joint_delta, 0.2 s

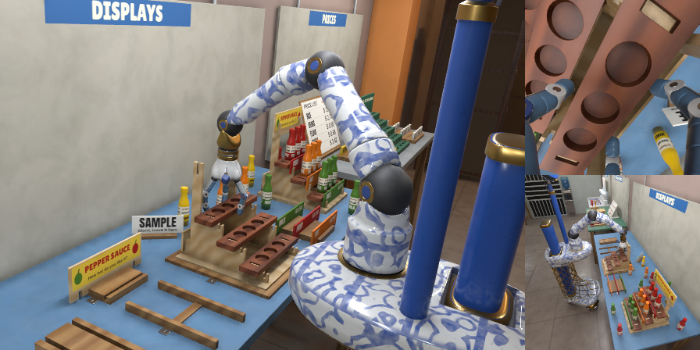R joints 36 45 25 90 -23 50 -2, 554 -161 155, 1 0 -100, 100 0 1, 92, tips 0 -54 147, 46 27 147, -46 27 147. Torso joints 594. Base. Camera -145 1007 715, 42 -85 -32, -88 -47 9

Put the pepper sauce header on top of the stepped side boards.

R503478509485514536490494t500505500i495497500m504498500 B500500500
